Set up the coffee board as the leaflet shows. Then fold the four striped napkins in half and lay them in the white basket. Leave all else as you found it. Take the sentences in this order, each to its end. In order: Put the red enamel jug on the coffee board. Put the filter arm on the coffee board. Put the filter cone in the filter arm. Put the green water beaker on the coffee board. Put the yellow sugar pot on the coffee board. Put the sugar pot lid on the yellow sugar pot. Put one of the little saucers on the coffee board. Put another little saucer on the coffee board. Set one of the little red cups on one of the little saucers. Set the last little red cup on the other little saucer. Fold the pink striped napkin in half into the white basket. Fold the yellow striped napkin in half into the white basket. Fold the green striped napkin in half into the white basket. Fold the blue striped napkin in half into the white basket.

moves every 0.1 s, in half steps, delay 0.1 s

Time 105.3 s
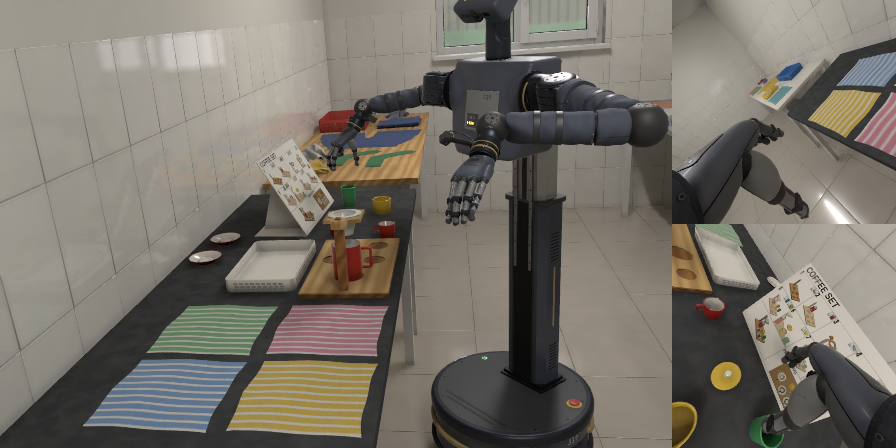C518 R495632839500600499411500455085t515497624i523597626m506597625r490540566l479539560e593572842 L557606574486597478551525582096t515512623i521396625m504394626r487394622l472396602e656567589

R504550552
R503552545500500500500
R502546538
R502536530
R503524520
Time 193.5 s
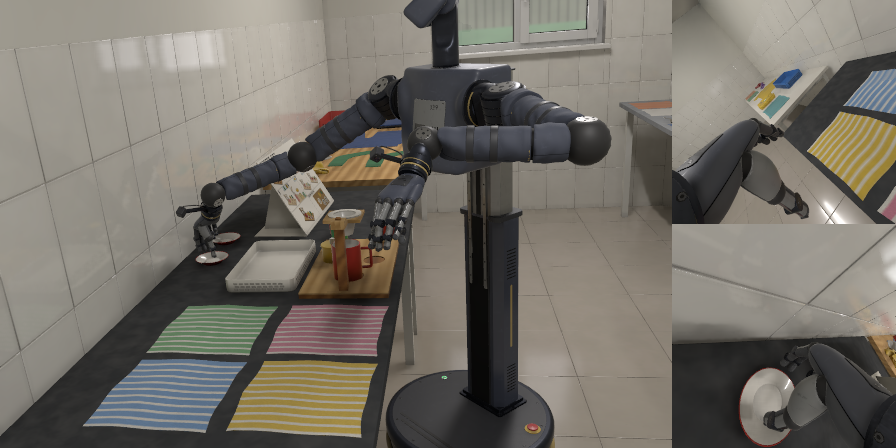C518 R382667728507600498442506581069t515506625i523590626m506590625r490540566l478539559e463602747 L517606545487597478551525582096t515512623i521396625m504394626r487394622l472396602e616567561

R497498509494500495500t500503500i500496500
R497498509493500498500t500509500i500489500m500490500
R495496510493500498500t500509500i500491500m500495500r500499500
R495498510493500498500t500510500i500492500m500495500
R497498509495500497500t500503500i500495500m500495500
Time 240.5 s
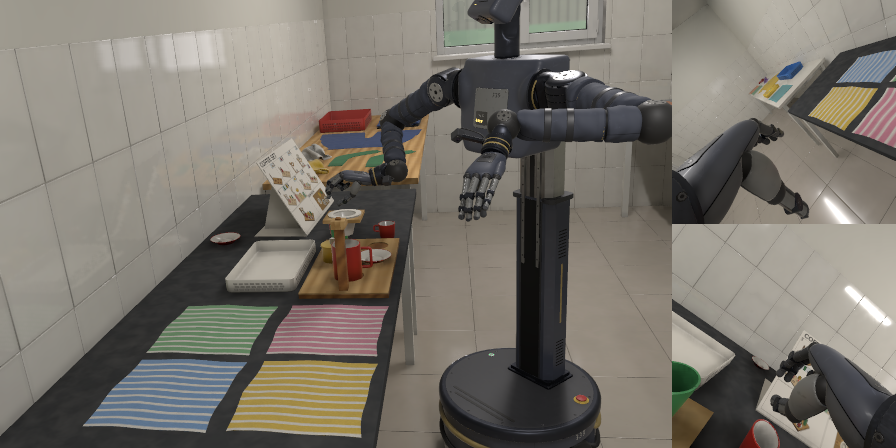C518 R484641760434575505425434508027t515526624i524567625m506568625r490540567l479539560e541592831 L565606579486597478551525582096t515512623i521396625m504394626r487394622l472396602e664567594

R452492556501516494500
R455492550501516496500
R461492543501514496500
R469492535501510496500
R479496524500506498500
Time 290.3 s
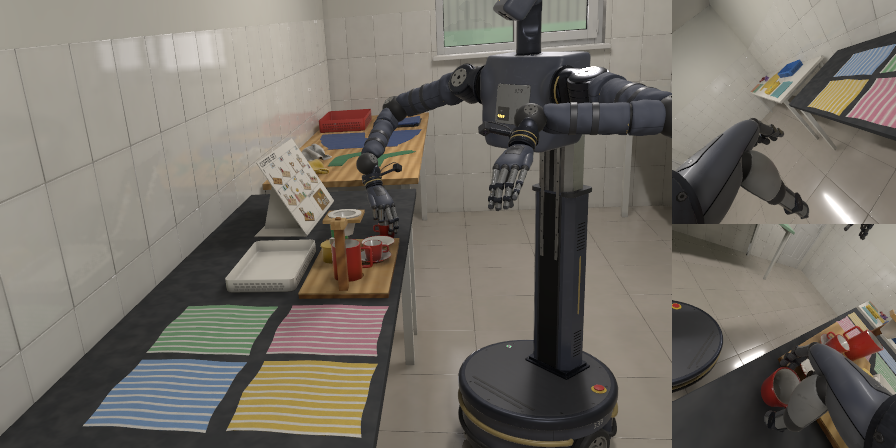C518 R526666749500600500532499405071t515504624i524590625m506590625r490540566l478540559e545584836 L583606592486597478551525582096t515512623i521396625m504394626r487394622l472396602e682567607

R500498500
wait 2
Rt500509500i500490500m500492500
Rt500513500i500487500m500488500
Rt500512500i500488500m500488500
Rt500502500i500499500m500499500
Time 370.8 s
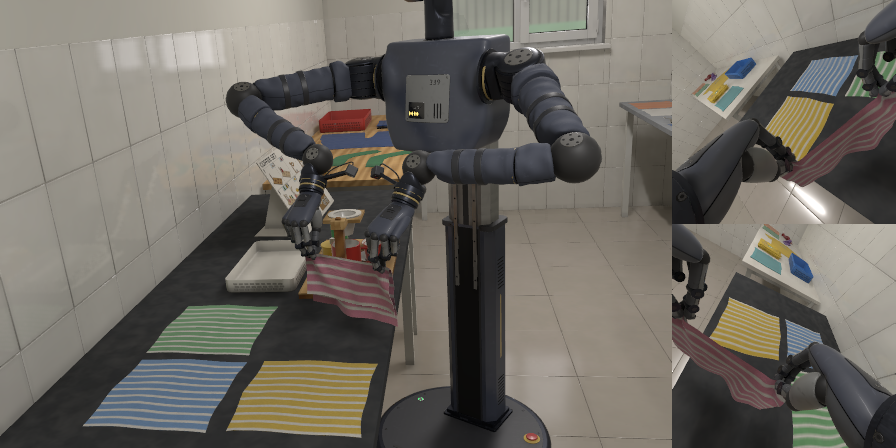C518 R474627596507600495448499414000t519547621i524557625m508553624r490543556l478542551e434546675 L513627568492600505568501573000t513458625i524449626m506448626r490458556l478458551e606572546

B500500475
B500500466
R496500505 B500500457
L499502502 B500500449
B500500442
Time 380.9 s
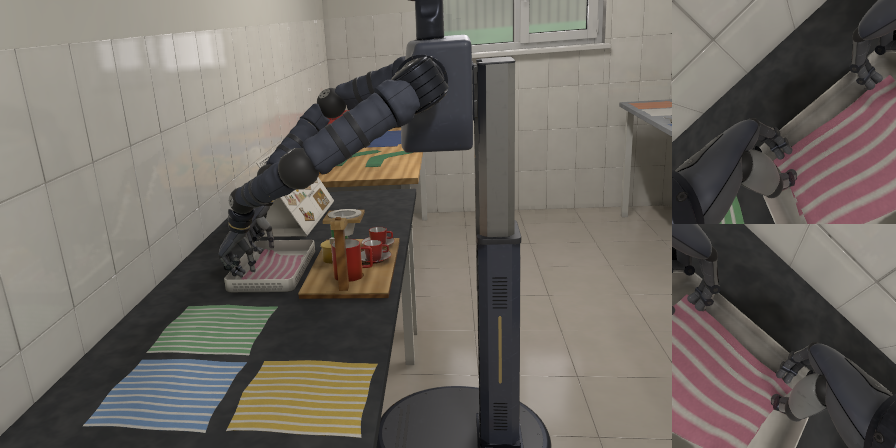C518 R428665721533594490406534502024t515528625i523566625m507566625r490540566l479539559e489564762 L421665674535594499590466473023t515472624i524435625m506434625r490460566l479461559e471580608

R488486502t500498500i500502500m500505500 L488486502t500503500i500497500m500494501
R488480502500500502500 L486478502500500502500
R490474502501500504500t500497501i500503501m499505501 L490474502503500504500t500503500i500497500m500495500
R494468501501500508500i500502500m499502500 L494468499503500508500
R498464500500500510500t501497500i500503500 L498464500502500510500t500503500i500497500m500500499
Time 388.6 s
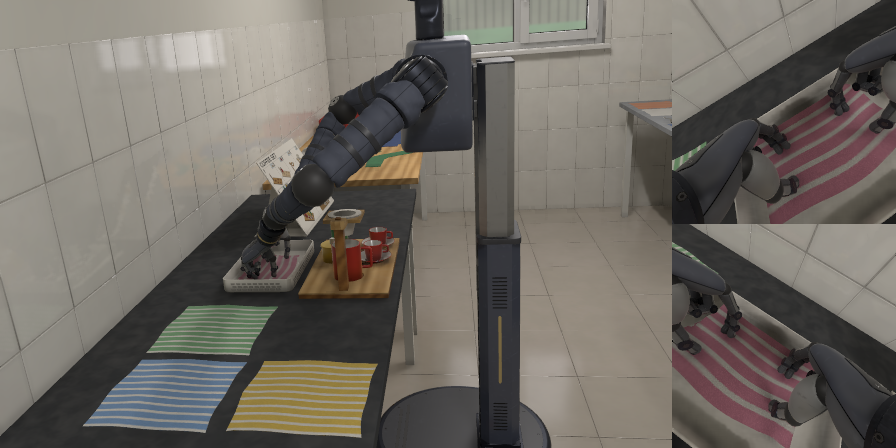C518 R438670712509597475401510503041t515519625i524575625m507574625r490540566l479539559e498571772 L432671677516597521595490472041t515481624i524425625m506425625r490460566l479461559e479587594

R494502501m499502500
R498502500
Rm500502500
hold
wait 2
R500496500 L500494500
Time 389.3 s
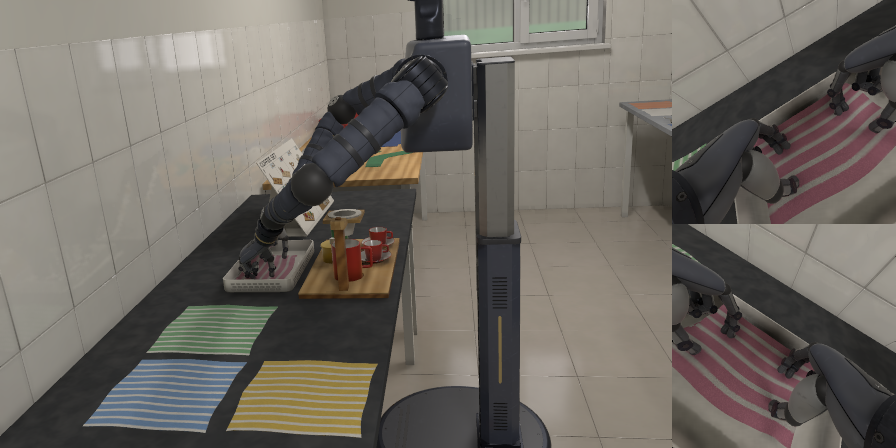C518 R437670712509597475401510503041t515519625i524575625m506575625r490540566l479539559e497571772 L431671677516597521595490471041t515481624i524425625m506425625r490460566l479461559e478587594

R500490500 L500488500
R500480500 L500478500
R502470502t500499500i500501500e496474511 L502470500t500501500i500499500m500499500
R503462504 L506462501498498500500
R502460510504496501500t500497500i500502500m500501500 L508458501496494503500t500503500i500498500m500498500e494482489
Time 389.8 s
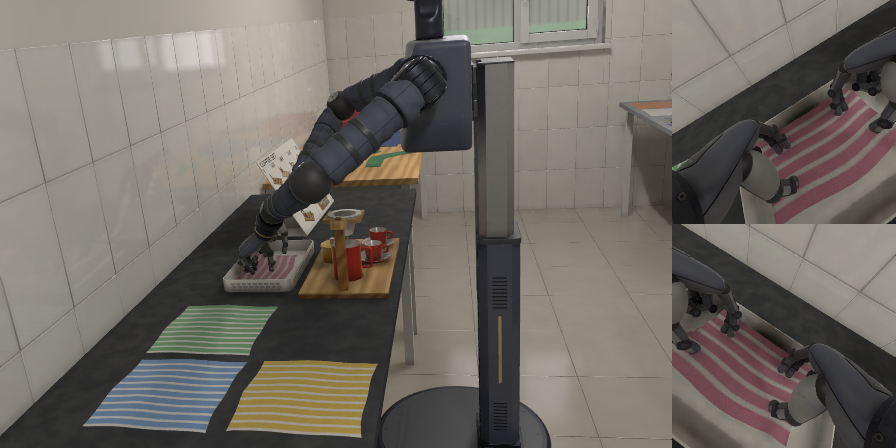C518 R437665712509596475401510503043t515519625i524575625m506576625r490540566l479539559e497568773 L431666677516597521595490472042t515481624i524424625m506424625r490460566l479461559e478585593

R499460520507492505500t500498500 L513458504495490505500
R499460531507488507500t500497500i500503500m500502500 L517460503491486508500t500504500i500497500m500497500
R500462536510486508500m500502500 L521464504489484508500
R498462537510484508500t500497500i500503500m500503500 L521464504492484510500t500503500i500497500m500497500
R498466535510486508500 L521466504492484510500
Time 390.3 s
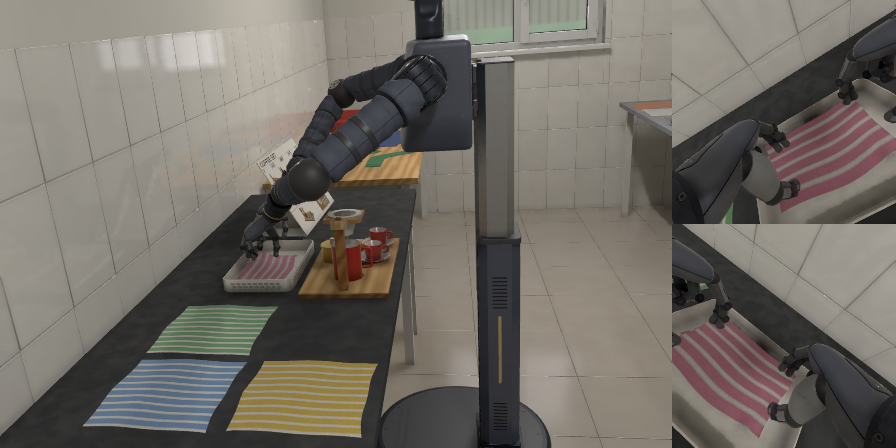C518 R437655719505598483400504494049t515515625i524579625m506579626r490540566l479539559e498559780 L435655678508598515598495483049t515485624i524421625m507421625r490460566l479461559e477583591

R498468533509488507500t500497500i500502500m500502500 L519468505491484508500t500502500i500498500m500498500
R499474529509488505500e502466512 L515474505493486505500
R498478523507490505500i500501500m500501500 L513480504495490505500i500499500m500499500
R498484514505494503500i500501500 L509484503495494505500i500499500e493496509
R500490510502496502500 L506490501496496503500e493494507
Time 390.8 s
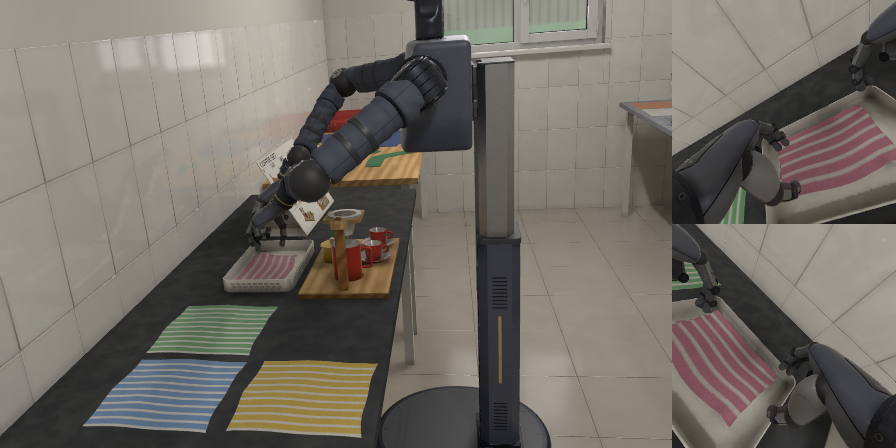C518 R436648727501600490401499484054t514512625i524581625m506581626r490540566l479539559e500551785 L439648679500600510600501496054t514488624i524419625m507419625r490460566l479461559e477584594

hold
hold
hold
hold
B500500503
B500500510
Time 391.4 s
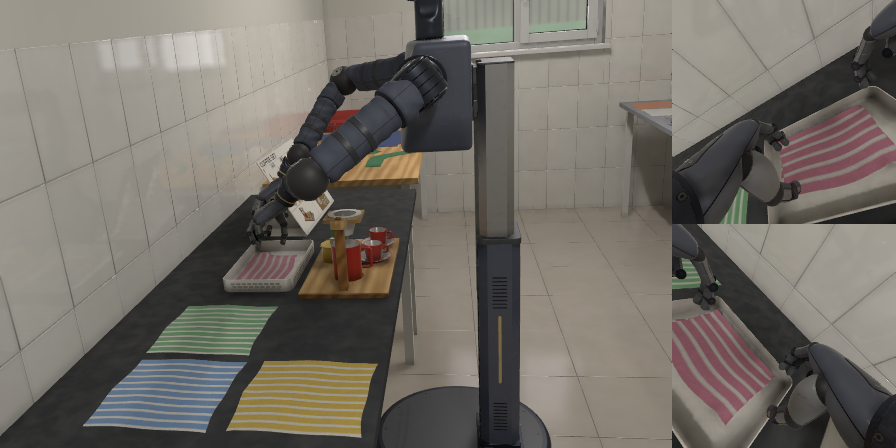C518 R436647728501600491402499482055t514512625i524582625m506581626r490540566l479539559e501550785 L440647678499600509600501497054t514488624i524418625m507419625r490460566l479461559e476584594

B500500518
B500500525
R499498496 L499500496 B500500531
B500500538
B500500545
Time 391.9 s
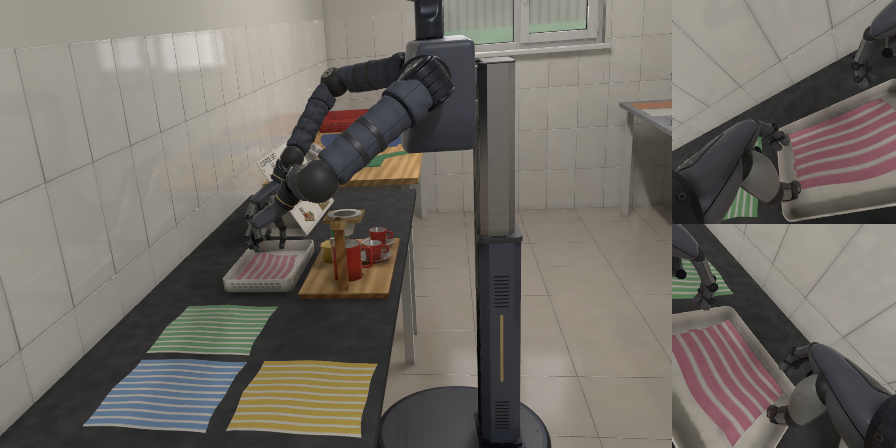C518 R432647717502600491403499474055t514512625i524582625m506581626r490540566l479539559e493550780 L439647668498600509600501505054t514488624i524418625m507419625r490460566l479461559e482584588

R500500498 B500500551
L500500498 B500500556
B500500561
B500500566
L502498498 B500500571
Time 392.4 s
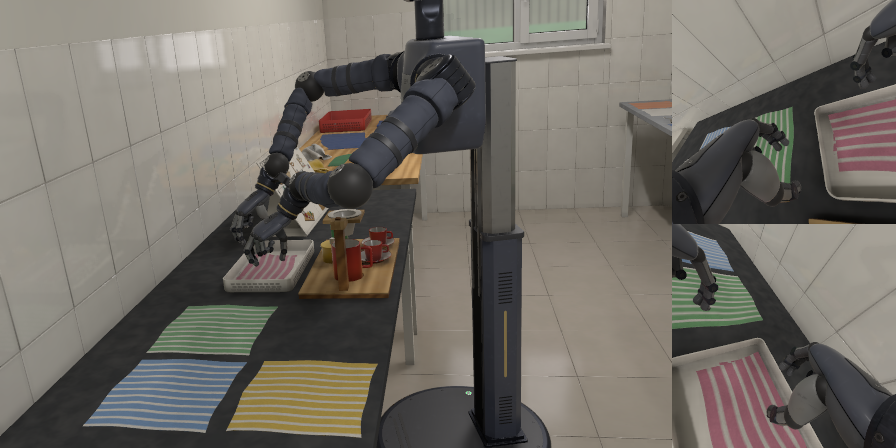C518 R425647688503600492411499455055t514512625i524582625m506581626r490540566l479539559e473550763 L443647641497600508597501525054t514488624i524418625m507419625r490460566l479461559e500584573

B500500574
R500500498 B500500578
B500500581
L500500500500498500500 B500500583
B500500585
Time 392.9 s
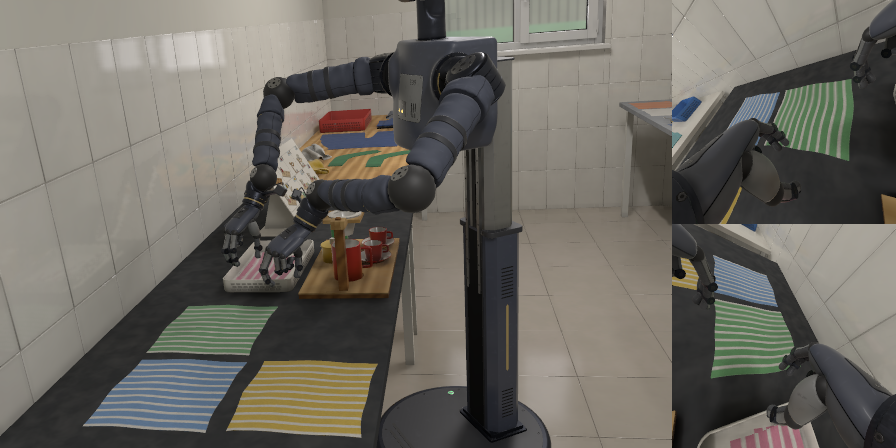C518 R428647642506600493429499430055t514512625i524582625m506581626r490540566l479539559e448550726 L459647603494600507584501555054t514488624i524418625m507419625r490460566l479461559e537583555

B500500586
B500500587
L503500499 B500500586
B500500586
B500500585
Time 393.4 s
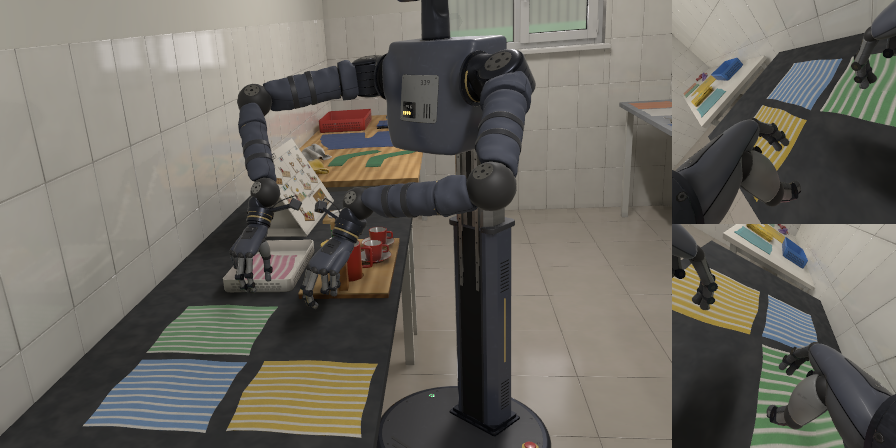C518 R444647599508600495455499411055t514512625i524582625m506581626r490540566l479539559e437550685 L486647572492600505562501578054t514488624i524418625m507419625r490460566l479461559e575584551

B500500583
B500500580
B500500577
B500500573
B500500569
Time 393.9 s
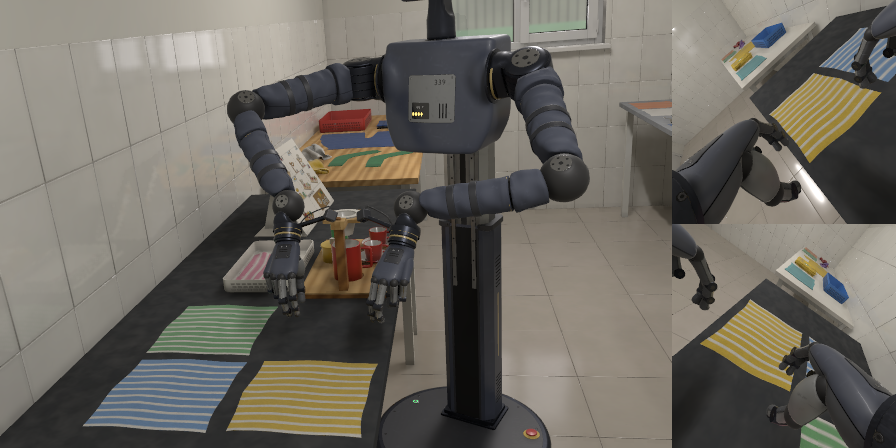C518 R468647568509600498480499402055t514512625i524582625m506581626r490540566l479539559e438550653 L516647554491600502539501592054t514488624i524418625m507419625r490460566l479461559e604584556

L498498501 B500500564
B500500560
B500500554
B500500548
R499498503 L498500501 B500500541
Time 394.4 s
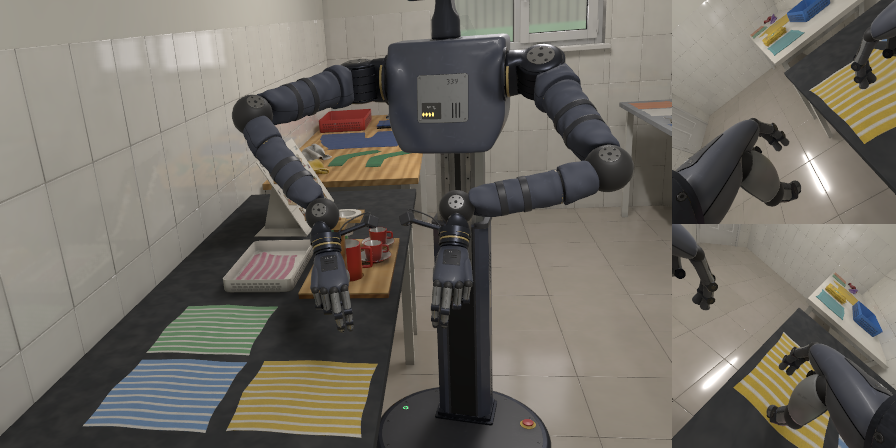C518 R494647548509600500502499400055t514512625i524582625m506581626r490540566l479539559e446550623 L543647545491600500518501598054t514488624i524418625m507419625r490460566l479461559e630584567

B500500535
R496500501 B500500529
L498500501500502500500 B500500522
B500500515
R498500502 L498500500 B500500507
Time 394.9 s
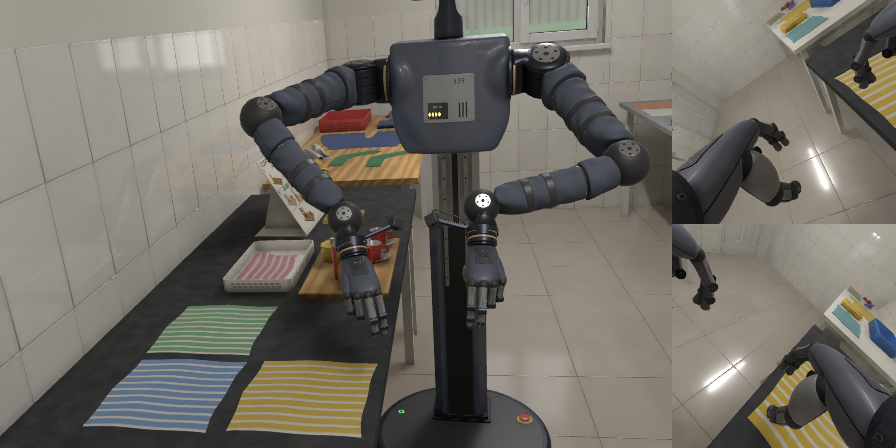C518 R507647541509600500513499401055t514512625i524582625m506581626r490540566l479539559e453550609 L557647542491600500508501600054t514488624i524418625m507419625r490460566l479461559e642584575

B505500502
B516500500
B531500500
B545500500
B553500500
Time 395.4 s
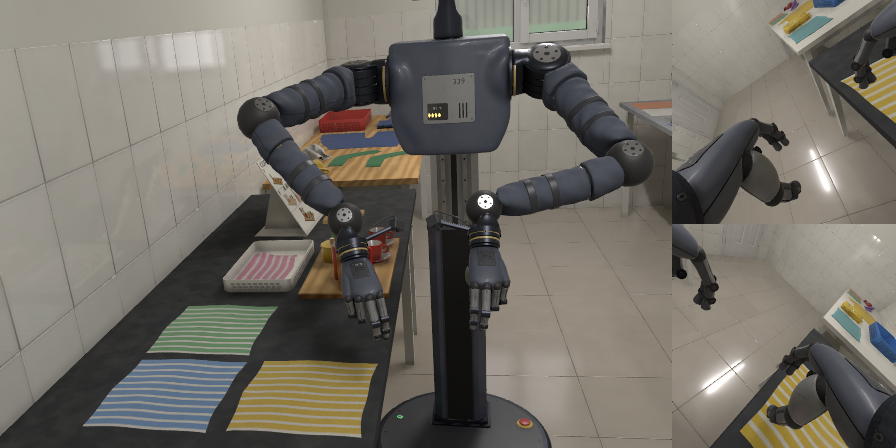C518 R507646533509600500514499401055t514512625i524582625m506581626r490540566l479539559e452550601 L556646535491600499507502600054t514488624i524418625m507419625r490460566l479461559e642584570

B554500500
B548500500
B538500500
R502494508498500500500 B524500500
B510500498
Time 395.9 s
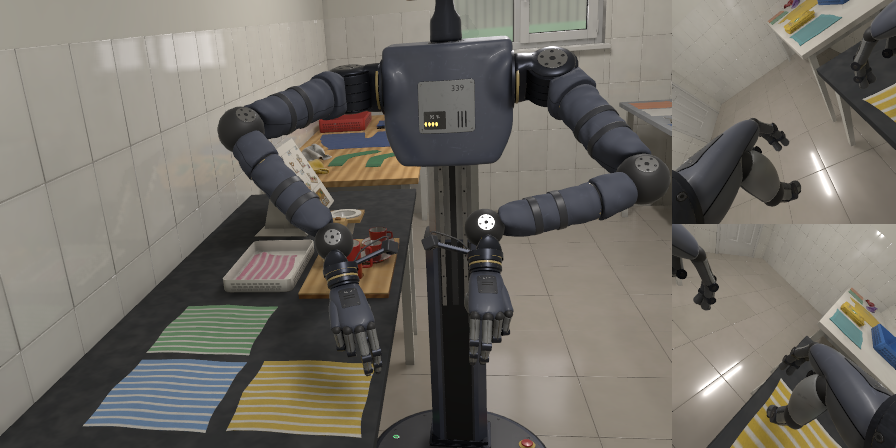C518 R501648507509600501514500401055t514512625i524582625m506581626r490540566l479539559e447550576 L551647509491600500507501600054t514488624i524418625m507419625r490460566l479461559e637584545

B501500489
B499500473
R497498505 B499500456
L494500499 B500500443
R494502500 B500500434
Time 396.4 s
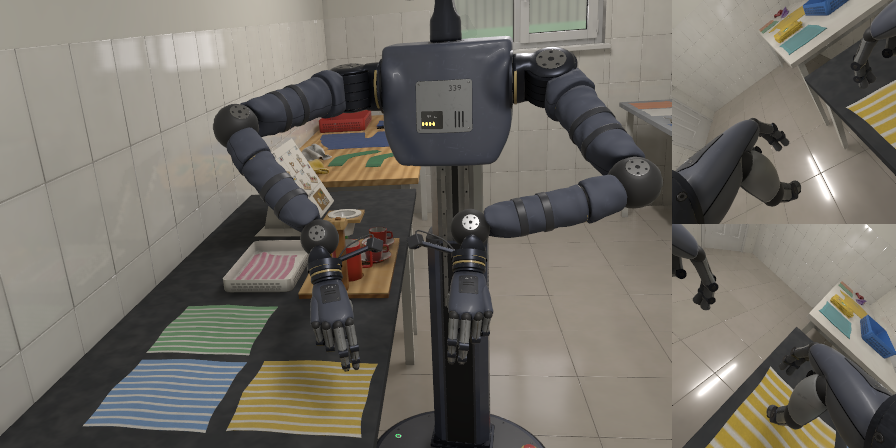C518 R490647513509600499505499400055t515512625i524582625m506581626r490540566l479539559e442550582 L540647510491600500516501599054t514488624i524418625m507419625r490460566l479461559e630584538

R496500501 B500500430
B500500432
L502498504 B500500439
B500500449
R503500498 B500500463
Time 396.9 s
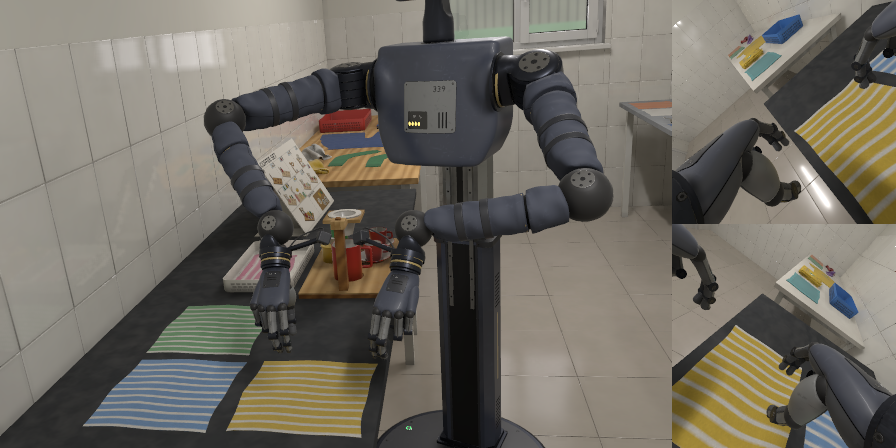C518 R459647536508600497479499402055t514512625i524582625m506581626r490540566l479539559e431550618 L507647521491600502541501591054t514488624i524418625m507419625r490460566l479461559e599584523

L503500498 B500500480
hold
R505498497 L506500498
hold
hold
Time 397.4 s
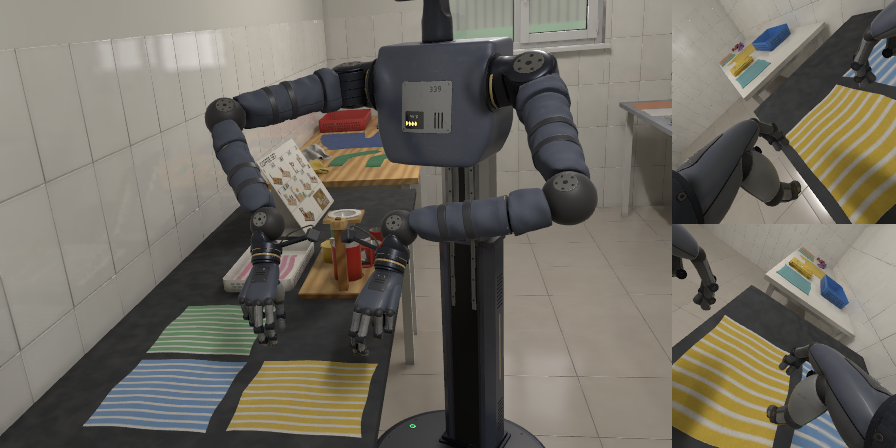C518 R457647539508600497476499403055t515512625i524582625m506581626r490540566l479539559e430550622 L503647523492600503544501590054t514488624i524418625m507419625r490460566l479461559e595584522

hold
hold
hold
hold
E497500
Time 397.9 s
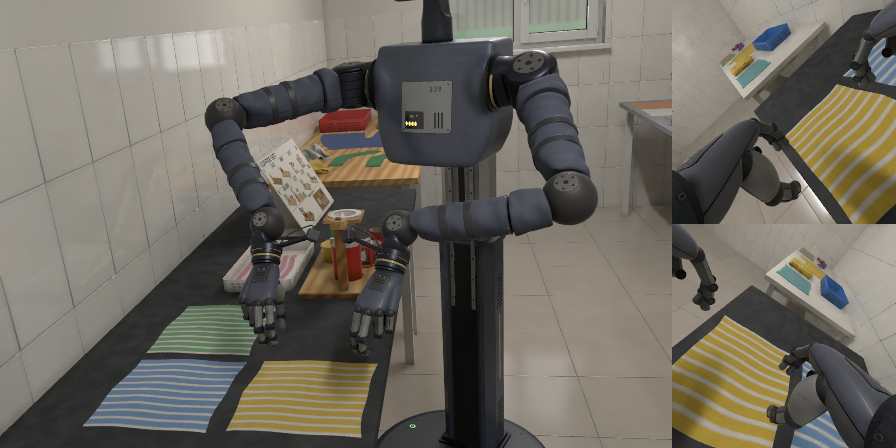C518 R456647539508600497476499403055t514512625i524582625m506581626r490540566l479539559e430550622 L503647523492600503544501590054t514488624i524418625m507419625r490460566l479461559e595584522

E482500
E457501
E436502
E433502
E452501
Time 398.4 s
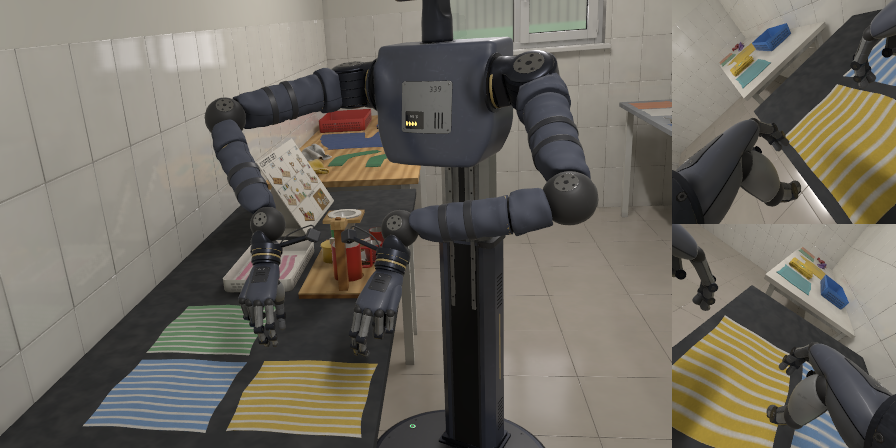C518 R456647539508600497476499403055t514512625i524582625m506581626r490540566l479539559e430550622 L503647522492600503544501590054t514488624i524418625m507419625r490460566l479461559e595584522

hold
hold
hold
hold
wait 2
R498504499 L499504502
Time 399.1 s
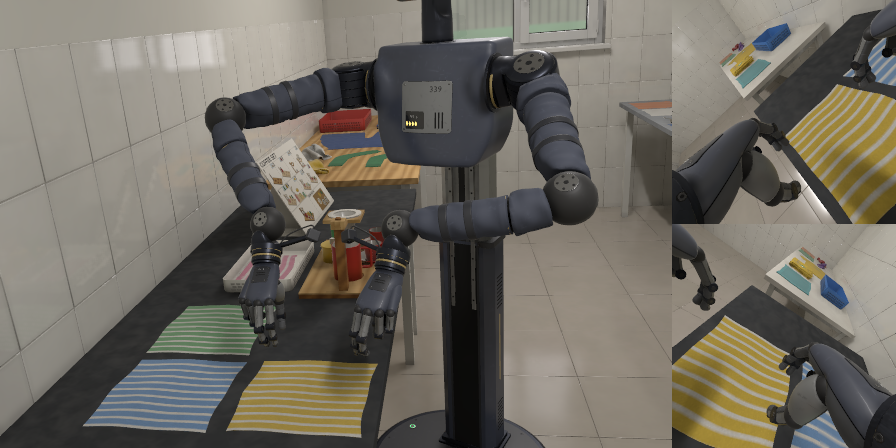C518 R457647539508600497476499403055t514512625i524582625m506581626r490540566l479539559e430550622 L503647522492600503544501590054t514488624i524418625m507419625r490460566l479461559e595584522

R494510498500498500500 L496510502500498500500
R488520496500494500500 L489520504500494500500
R481528492500492500500 L485528506500492500500
R476536491500490500500 L482538506500490500500
R473540489500490500500 L478544508500488500500
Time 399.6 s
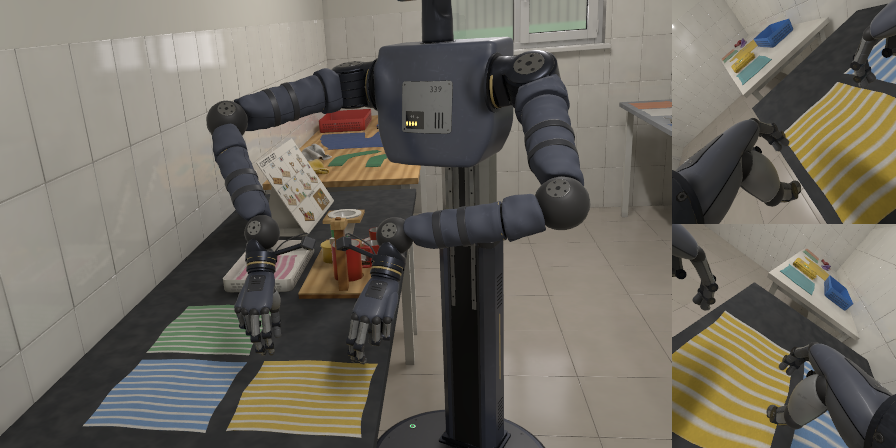C518 R453652538508600497480499402055t514512625i524582625m506581626r490540566l479539559e431552621 L501652523491600503540501592054t514488624i524418625m507419625r490460566l479461559e592586524

R472546487500488500500 L475548508500488500500
R472548487500488500500 L477548507500488500500e462522526
R475550490500490500500 L481548505500490500500e466520524
R481548492499492502500 L486548504500492500500e474520523
R490542497 L493544505e484518520
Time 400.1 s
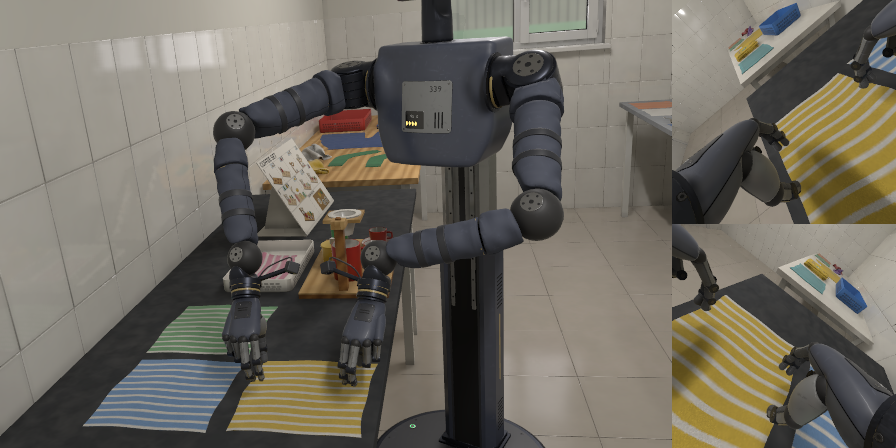C518 R446664535509600498490499400055t514512625i524582625m506581626r490540566l479539559e436557614 L495665525491600502530501595054t514488624i524418625m507419625r490460566l479461559e583593530

R497536500 L497536503e490512515
R500526500 L500524500
R500518500 L500516500
R501512498 L500510500
R500508500 L500508500
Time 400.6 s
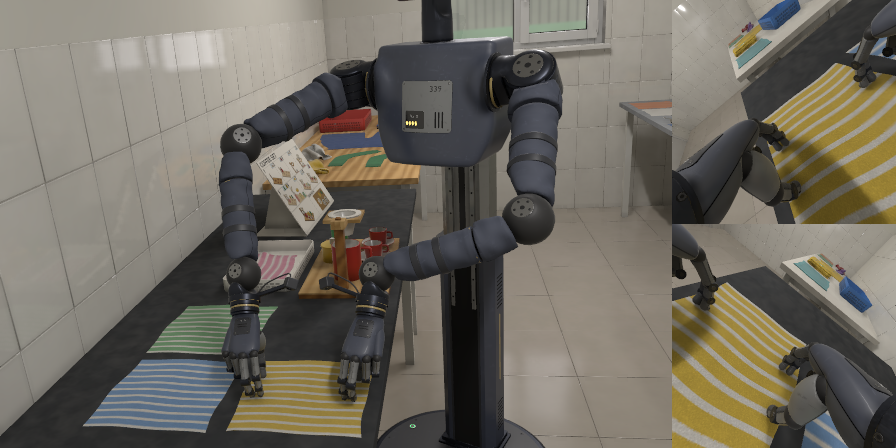C518 R445672535508600498491499400055t514512625i524582625m506581626r490540566l479539559e439564612 L494672525491600502529501596054t514488624i524418625m507419625r490460566l479461559e581596534

R500504500m500501500 L501504498
L500502500
Rt501500500
L500502500
Rm500502500
R500502500 L500500500t501501501m499499501
R500500500m500501500 Lt501499500
Rt500506500i500497500m500497500r500500499 Lt501494500i500503500m500502500
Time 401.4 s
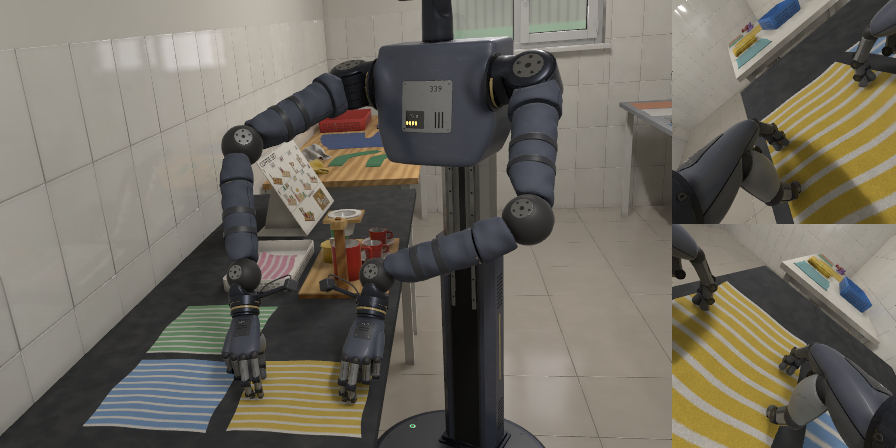C518 R445672535508600498492499400055t515512625i524582625m506582625r490540566l479539559e440565612 L494673526491600502529501596055t515488624i524418625m506418625r490460566l479461559e580596534

R502498501t501512499i499494500m500494500r500500497l500500498 L501500498t500489499i499505500m500505499r500499498l500499498
Rt501516498i499492499m500492499l501500497 Lt500487499i499507500m500507499r500500497l501500497
Ri500493499m500493499r500500497 Lt500492499r500500497l501499497
Rt499491501i501504501m500504501r500500502l500500502 Lt500508501i501497500m500497501r500500502l500500502
Rt499490501i501504501m500504501r500500502l500500502 Lt500509501i501497500m500498501r500500502l500500502
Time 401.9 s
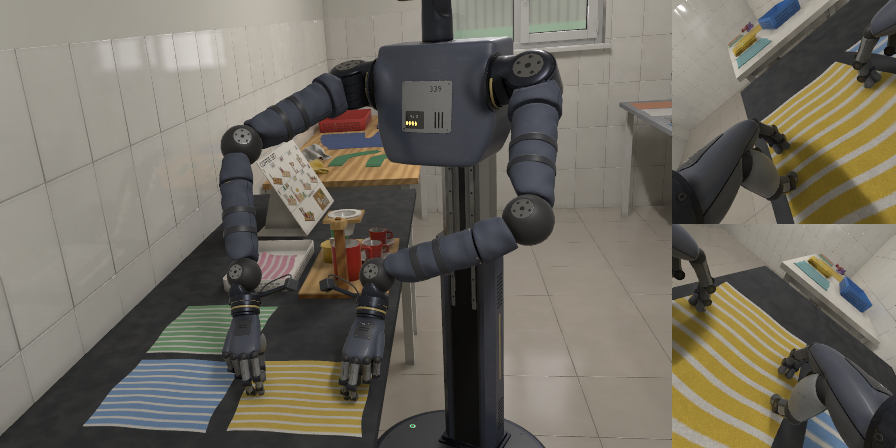C518 R446672535508600498491499400032t516527623i523573625m506573624r490540563l479539557e439565612 L494673525491600502529501596035t515475623i523425625m506425624r490460563l479461556e581596534

Rr500500502 Lr500500502
Rt500498500r500500501l500500501 Lr500500501l500500501
hold
Rt500503500i500498500m500499500 Lt500496500i500501500m500501500
Rt501508499i499496499m500497499r500500499l500501499 Lt500491499i499504500m500503499r500500499l501500499
Rt500502500i500498500m500499500r499500500l501500500 Lt500487498i499506499m500506499r500500497l501500497
Rt500498500m500499500r500500501l500500501 Lt500489498i499506499m500506499
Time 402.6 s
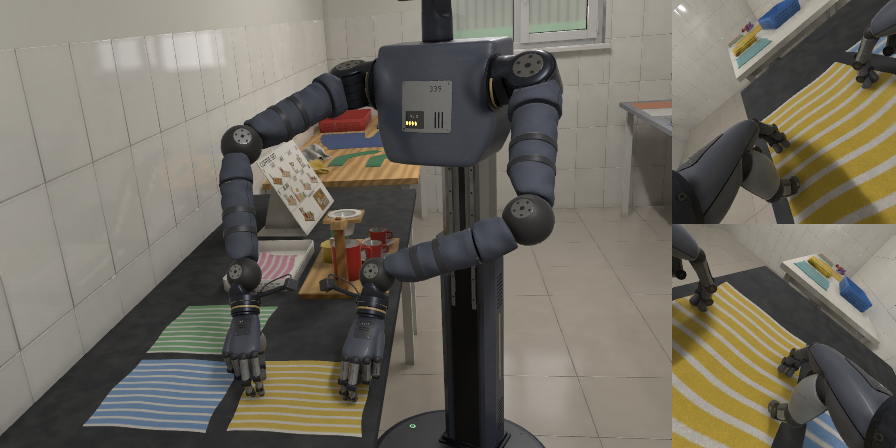C518 R446672535508600498491499400042t515520624i524575625m506577625r490540566l479539559e439565612 L494673525491600502529501596041t515480624i524423625m506424625r490460566l479461559e581596534

Rt500499500r500500501l500500501 Lt501490498i500506499m500506499r500500497l501500497
Rt500506500i500497500m500497500r500500499l500500499 Lt500508502i501499501m500499501r500500502l500500502
Rt500501500i500498500m500499500r500500499l501500500 L499498502r500500502l500500502
Rt500507499i499495499m500496499r500500498l500500499 Lr500500502
Rt500497501i500501500m500499501r500500501l500500501 Lr500500502l500500502
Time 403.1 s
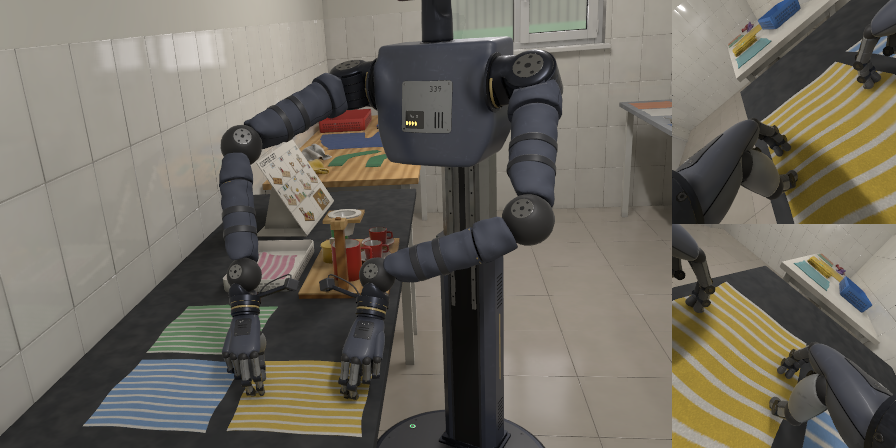C518 R446672535508600498491499400036t515523624i524573626m506574625r490540565l479539559e439565612 L494673525491600502529501596033t515476624i524428625m506428625r490460564l479461558e581596534

Rt500497501i500501500m500500501
Ll500500501
hold
Rt500501500i500499500m500499500 Lt500499500i500501500m500501500
R500502500 L500502500
Rt500502500 L500502500497500500500t500497500
